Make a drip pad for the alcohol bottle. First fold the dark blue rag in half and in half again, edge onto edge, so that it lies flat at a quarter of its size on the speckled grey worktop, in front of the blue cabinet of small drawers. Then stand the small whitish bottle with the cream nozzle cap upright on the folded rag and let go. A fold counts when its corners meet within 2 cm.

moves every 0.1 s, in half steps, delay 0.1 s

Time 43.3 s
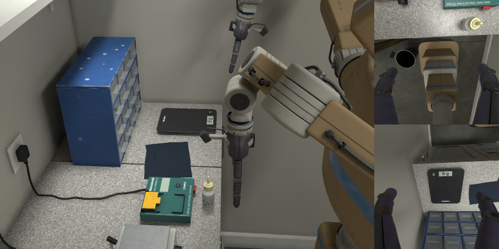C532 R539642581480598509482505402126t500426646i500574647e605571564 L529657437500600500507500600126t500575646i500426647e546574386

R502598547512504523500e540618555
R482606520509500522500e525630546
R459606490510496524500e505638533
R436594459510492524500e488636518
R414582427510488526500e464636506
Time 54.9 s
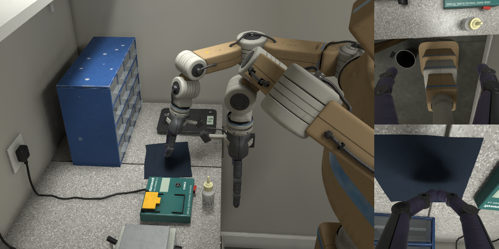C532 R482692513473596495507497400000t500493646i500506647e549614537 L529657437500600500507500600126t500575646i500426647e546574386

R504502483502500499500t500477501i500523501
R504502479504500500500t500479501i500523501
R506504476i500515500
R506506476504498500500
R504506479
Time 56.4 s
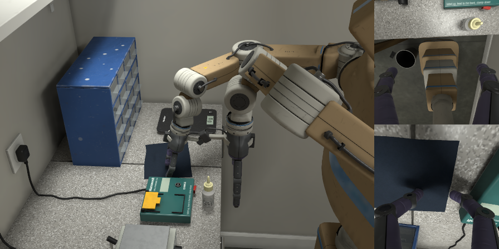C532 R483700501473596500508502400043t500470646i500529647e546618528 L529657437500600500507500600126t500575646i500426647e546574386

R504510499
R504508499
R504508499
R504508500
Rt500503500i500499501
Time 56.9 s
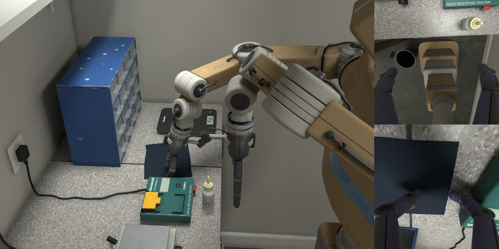C532 R483702501473596499508502400042t500470646i500528645e546620528 L529657437500600500507500600126t500575646i500426647e546574386

Rt500507498i500493499
Rt500515496i500481495
Rt500525491i500466487
R503506501503500501500t500528487i500459479
R503502497503500501500t500520492i500474487
Rt500511497i500486495
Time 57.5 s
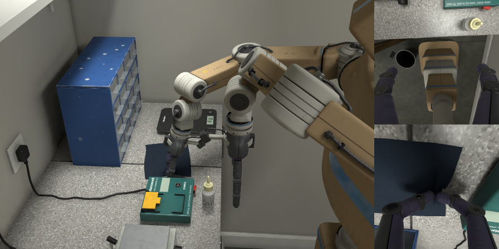C532 R483703501473596500508502400000t500490640i500505638e546620528 L529658437500600500507500600126t500575646i500426647e546574386

Rt500508499i500491498
Rt500499502i500501503
Rt500492504i500511506
Rt500490504i500514506
Rt500488505
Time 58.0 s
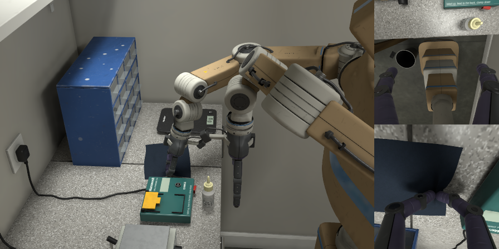C532 R483703501472596501508503400001t500490642i500507642e546620527 L529657437500600500507500600126t500575646i500426647e546574386

Rt500488504i500512504
Rt500489504i500512504
Rt500489503i500512504
Ri500512504
Ri500512504
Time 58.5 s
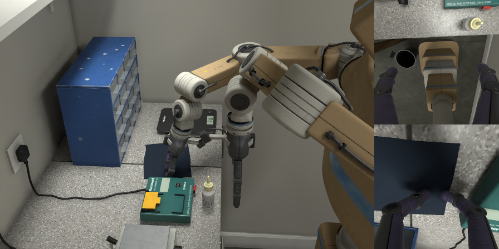C532 R483702501472596501508503400017t500481646i500515645e545620527 L529657437500600500507500600126t500575646i500426647e546574386

hold
R504508505t500494502i500513504
R505508507t500495502
R505508507t500496502i500513504
R505508507t500501499i500502501
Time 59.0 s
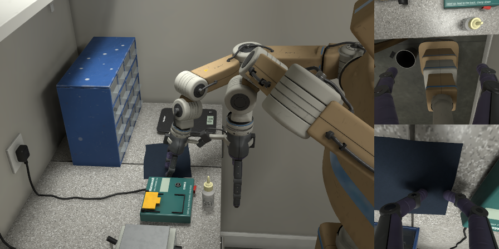C532 R483702502472596501508503400025t500477647i500519646e546620528 L529657437500600500507500600126t500575646i500426647e546574386

Rt500507498i500493499
Rt500511496i500487496
Rt500513495i500482494
Ri500485495
Rt500500501i500500501
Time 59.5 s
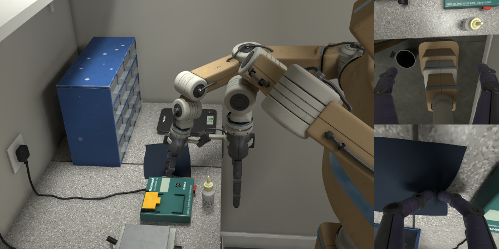C532 R483702503472596501508503400002t500488642i500507642e546620529 L529658437500600500507500600126t500575646i500426647e546574386

Rt500495503i500508504
hold
R504502499t500496503
hold
Rt500500501i500499500
Rt500511496i500483493
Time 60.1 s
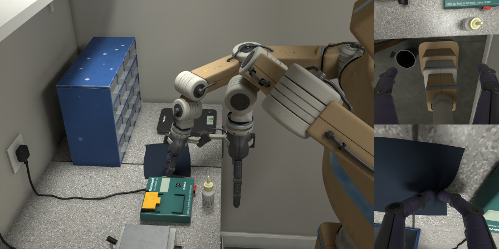C532 R483702502472596501508503400005t500488644i500510644e546620528 L529657437500600500507500600126t500575646i500426647e546574386

Rt500521489i500469481
Rt500526484i500464474
hold
Rt500526485
R503500497
hold
R503498497
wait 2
R504496499
R504494499
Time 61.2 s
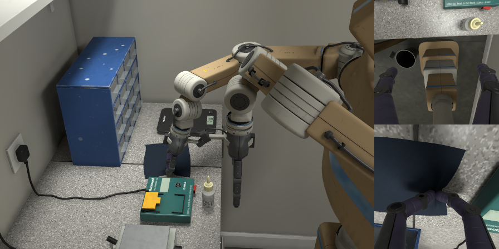C532 R483702503473596501508503400000t500491643i500505643e546620528 L529657437500600500507500600126t500575646i500426647e546574386

R504490499496500500500t500526484i500465474
R503486501494500500500t500523486i500468478
R502482506496500500500t500518491i500475485
R503478507t500512495i500482492
R503476512t500510496i500485493
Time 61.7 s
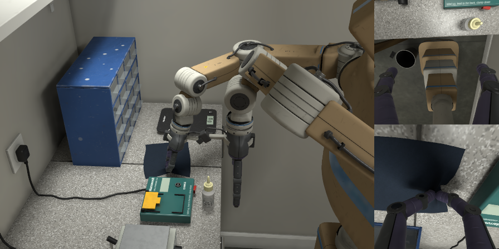C532 R483700503473596498508500400000t500491644i500506643e546619530 L529657437500600500507500600126t500575646i500426647e546574386

R502476516t500511495
R502476516t500512495i500484492
R502478514
Ri500483492
hold
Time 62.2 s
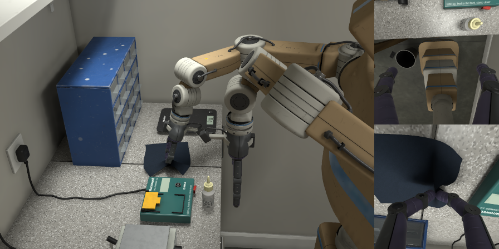C532 R482695508473596498508500400000t500491645i500506644e547616533 L529657437500600500507500600126t500575646i500426647e546574386

R504496499500500500500t500512494i500482491
Rt500513494
hold
hold
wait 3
R502486506496500500500
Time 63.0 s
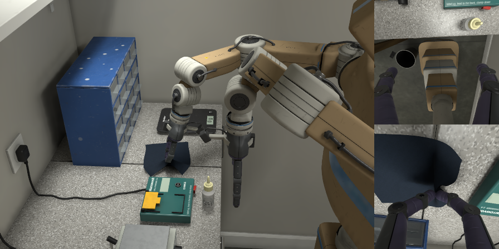C532 R482694508473596498508500400000t500490645i500506644e547616534 L529657437500600500507500600126t500575646i500426647e546574386

R502476514491500499500
R501472523487500501500e509484522
R500472528485500500500
R500476528483500500500
R499480529482502499500
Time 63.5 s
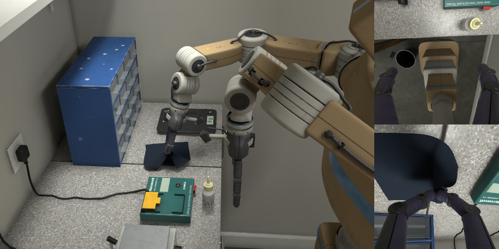C532 R482689513473596488508490401000t500490645i500506644e550613539 L529657437500600500507500600126t500575646i500426647e546574386

R500484532482500499500
R500486532482500499500
R502490527485500500500
R501492519487500499500
R502496510
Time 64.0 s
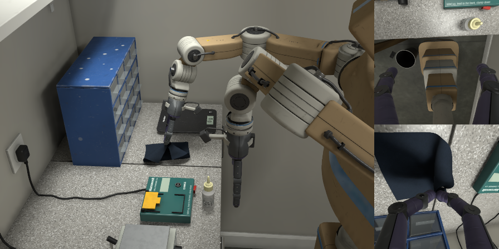C532 R481687521474593474508475404000t500491645i500506645e552612543 L529657437500600500507500600126t500575646i500426647e546574386

R503496503
hold
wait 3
R505498496
hold
R505496496
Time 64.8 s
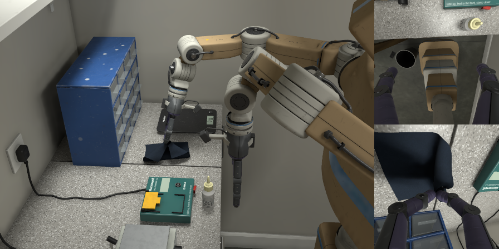C532 R481687522475593472507473404000t500491645i500506645e552613543 L529657437500600500507500600126t500575646i500426647e546574386

hold
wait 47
R504502509496500501500
R505508522494500500500
R504516531491500499500
R502518532491500499500
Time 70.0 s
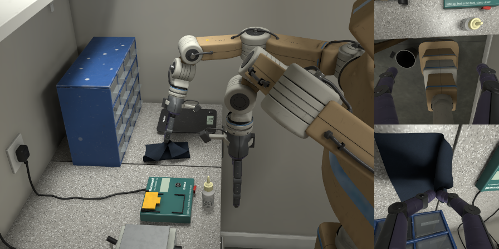C532 R481688525475592469507470405000t500491645i500506645e553613543 L529657437500600500507500600126t500575646i500426647e546574386

R502520532491500499500
R502522532492502501500
R501520530494502502500
R501522530496500501500
R502522527496500500500
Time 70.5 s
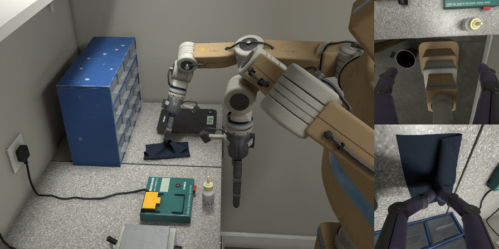C532 R480694534475589462507462408000t500491645i500506645e548618535 L529657437500600500507500600126t500575646i500426647e546574386

R504522520496500500500t500516492i500477487
R505516513496500501500t500519490i500473484
R505510507t500522487i500469480
R505504502t500521488i500470481
Rt500516492i500478488
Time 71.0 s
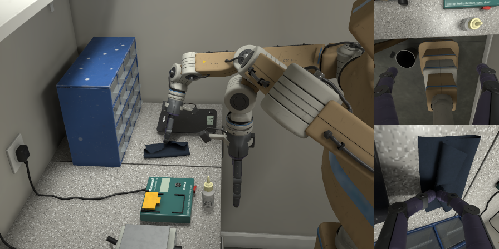C532 R479700539476588459507459409000t500491645i500506645e549625534 L529657437500600500507500600126t500575646i500426647e546574386

Rt500513494i500482491
hold
hold
R507494497500500500500
hold
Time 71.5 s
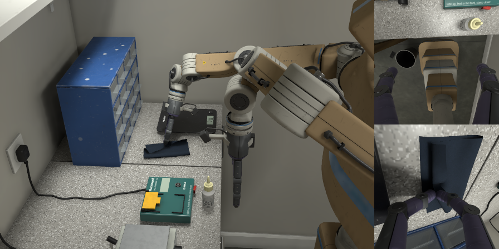C532 R479700539475588459507459409000t500491645i500506645e549625534 L529657437500600500507500600126t500575646i500426647e546574386

hold
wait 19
R504498494503504503500e502492506
R506498489507504506500e505478517
R511496485509502507500t500515493i500479489e510474530
R513492484509500505500t500516492i500477487
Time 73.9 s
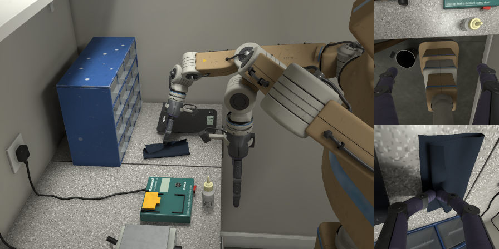C532 R479700539472588461506461408000t500491645i500506645e550623537 L529657437500600500507500600126t500575646i500426647e546574386

R508488488506500504500t500512494i500484491
Rt500502498i500497498
Rt500496501i500507502
Rt500495501i500509502
Rt500494501i500510502
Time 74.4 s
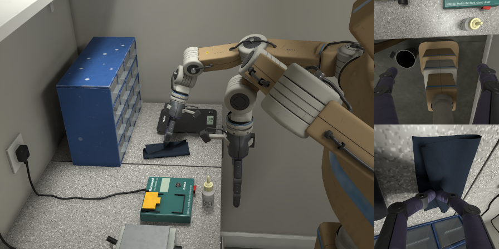C532 R479700538470589465507465406000t500490645i500506645e552620543 L529657437500600500507500600126t500575646i500426647e546574386

Rt500497501i500505501
Ri500501500
Rt500497500i500503500
hold
R507494495t500495500i500505500
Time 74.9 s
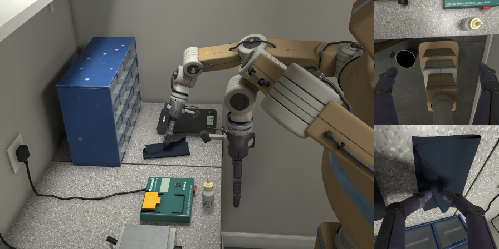C532 R479700537470589465507465406014t500484646i500515647e552620542 L529657437500600500507500600126t500575646i500426647e546574386

Rt500495500i500506500
R507492497
Ri500503500
R505494496
R505494496
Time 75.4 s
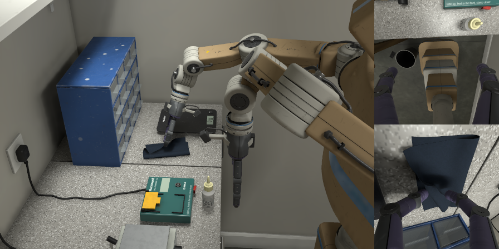C532 R479699537470589465507465406027t500478646i500522647e553619543 L529657437500600500507500600126t500575646i500426647e546574386

R506490498
R506480504
R506466509
R505458507504500500500
R508458503509500501500
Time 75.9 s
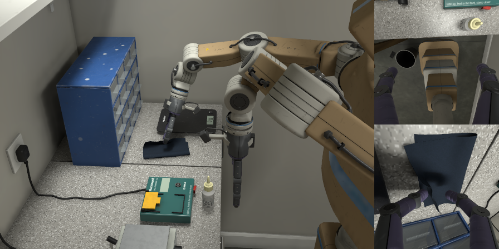C532 R479696539470589465508465407028t500478646i500522647e553617543 L529657437500600500507500600126t500575646i500426647e546574386

R516460498513500501500
R521464494516500502500
R526468490516500502500
R532470487516500502500
R537476485516500502500
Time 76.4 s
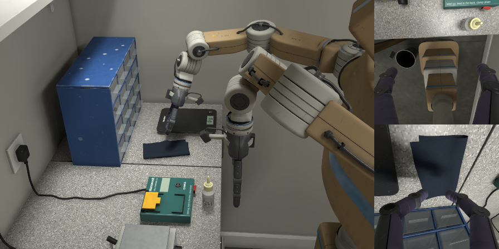C532 R482686539468592475508477403028t500478646i500522647e559610552 L529657437500600500507500600126t500575646i500426647e546574386

R537482485516500502500
R531490485512500502500
R523492487507500501500
R514496492504500499500
hold
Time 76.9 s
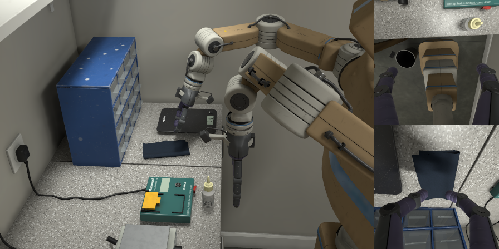C532 R490683537466593487508489401028t500478646i500522647e566608559 L529657437500600500507500600126t500575646i500426647e546574386

hold
hold
hold
R503500497502490499500
R501502497506478498500
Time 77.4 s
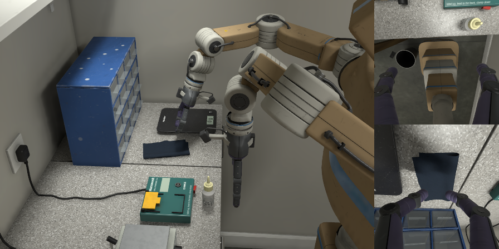C532 R490683537467593487508489401028t500478646i500522647e565608559 L529657437500600500507500600126t500575646i500426647e546574386

R501504497507470497500
R501506497507466497500
R502508499509464496500
R502506499510464498500
R501506497510466498500
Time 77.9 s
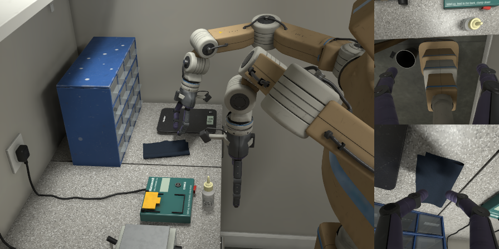C532 R490686537474595485537495407028t500478646i500522647e562607555 L529657437500600500507500600126t500575646i500426647e546574386

R501506497509466496500
R501506497509466496500
R501508497509466496500
R504508499509466496500
R504506499509464496500
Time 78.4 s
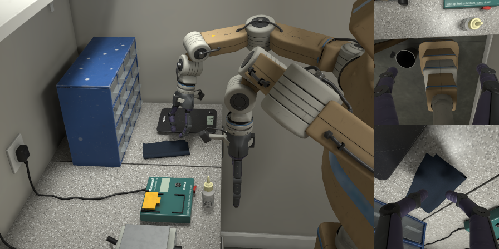C532 R490689537482597485564501423028t500478646i500522647e557607549 L529657437500600500507500600126t500575646i500426647e546574386

R501506497510464498500
R501508497510466498500
R503510497509466496500
R503508497507466497500
R503508497507466497500
